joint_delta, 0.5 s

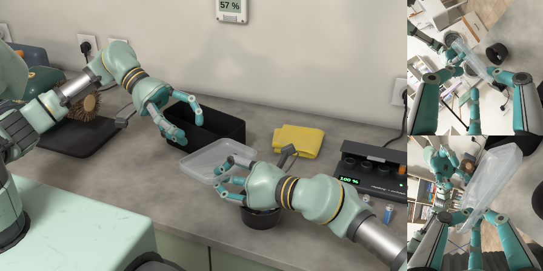R joints 57 52 -69 117 -77 26 -41, 475 -33 162, 24 94 -23, -18 -19 -97, 0, tips 0 -9 145, 5 5 146, -5 5 146. L joints 69 32 -50 74 -92 105 81, 541 76 206, -23 -85 -47, 13 45 -88, 50, tips 0 33 146, 28 -16 146, -28 -17 146. Torso joints 392. Camera -161 -340 725, 74 39 -55, 44 -90 -6

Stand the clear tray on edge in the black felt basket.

R531499459520447469505531t500525483i471480471m529481471 L500502502503501499506501t500500500i501500500m500500500 T499
